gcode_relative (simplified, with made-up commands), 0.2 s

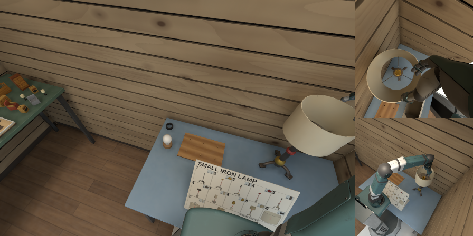R 539 -227 1295, 29 52 -81, -19 -79 -58, 66, tips 15 6 125, 24 88 126, 6 87 126. Base. Camera 12 198 1692, 60 20 -78, 32 -95 0

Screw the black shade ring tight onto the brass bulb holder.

G91 G1 X5.6 Y59.5 Z-0.6 A0.4 B-1.1 C1.4 S66.0
